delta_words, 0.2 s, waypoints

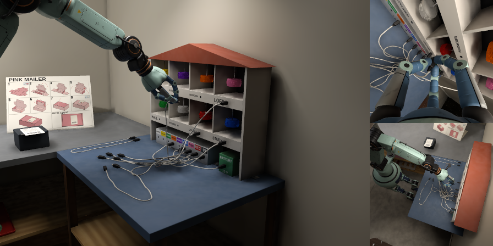R -43 208 1182, 58 73 35, 79 -40 -47, 9, tips 0 -8 146, 13 7 146, -7 13 144. Base. Camera 454, 0 24 97, 100 -1 0

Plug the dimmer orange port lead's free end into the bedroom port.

R right 38 up 20 near 16 tipaway 5 cw 4 tipright 2 close 9t500514492i500500500m511480489
